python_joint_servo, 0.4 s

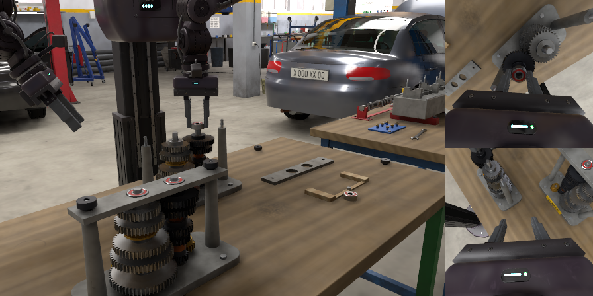R joints 73 92 -91 111 -52 22 -141, 404 -330 246, 18 54 -82, 95 -31 0, 53. L joints 92 8 -110 102 -70 -3 -29, 371 -19 195, 0 0 -100, -54 -84 0, 33. Torso joints 854. Base. Camera 1292 -513 439, -82 50 -29, 53 85 -1
right.servo_j([1.282, 1.612, -1.590, 1.933, -0.908, 0.386, -2.467])
right.gripper.move(0.053)
left.servo_j([1.607, 0.146, -1.929, 1.786, -1.219, -0.045, -0.514])
left.gripper.move(0.033)
torso.move(0.854)
base.move(0.000, 0.000, 0.000)

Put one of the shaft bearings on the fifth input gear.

right.servo_j([1.284, 1.608, -1.588, 1.928, -0.913, 0.388, -2.466])
left.servo_j([1.567, 0.134, -1.962, 1.749, -1.186, -0.072, -0.538])
left.gripper.move(0.024)
torso.move(0.853)
